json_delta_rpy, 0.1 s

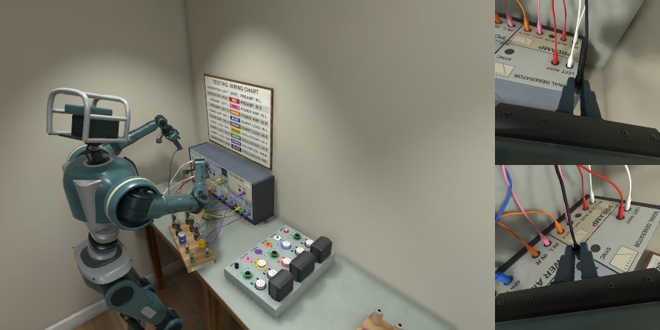R 602 194 973, 44 62 -65, 5 71 71, 11. L 602 418 1074, 44 -3 -90, 6 100 -1, 11. Base. Camera -251 -1101 1779, 61 66 -44, 72 -69 -2

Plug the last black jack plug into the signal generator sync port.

{"right": {"position": {"x": 1.0, "y": -0.3, "z": -0.2}, "grip": 0.00}, "left": {"grip": 0.00}}
